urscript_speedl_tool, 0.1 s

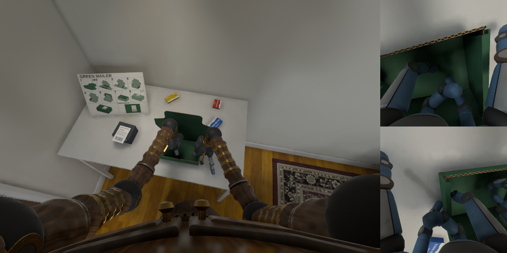R 65 1102 415, -18 98 4, -48 -12 87, 98, tips 0 -146 157, 20 0 180, 1 -28 106, -13 -3 181. L -105 1120 461, 0 100 0, -94 0 -34, 101, tips 0 146 157, 31 -2 178, 0 25 113, -20 1 178. Base. Camera 1140, 0 88 48, 100 0 0

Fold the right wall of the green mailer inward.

speedl(in_tool([-0.002, 0.005, 0.040, 0.09, -0.14, 0.00]), a=5) # right
rq_move(124) # right
set_thumb([0.000, 0.000, 0.000]) # right
set_index([0.000, 0.000, 0.000]) # right
set_middle([0.000, 0.000, 0.000]) # right
set_ring([0.000, 0.000, 0.000]) # right
speedl(in_tool([0.000, 0.000, 0.000, 0.00, 0.00, 0.00]), a=5) # left
rq_move(123) # left
set_thumb([0.000, 0.000, 0.000]) # left
set_index([0.000, 0.000, 0.000]) # left
set_middle([0.000, 0.000, 0.000]) # left
set_ring([0.000, 0.000, 0.000]) # left
set_base([0.000, 0.000, 0.00])
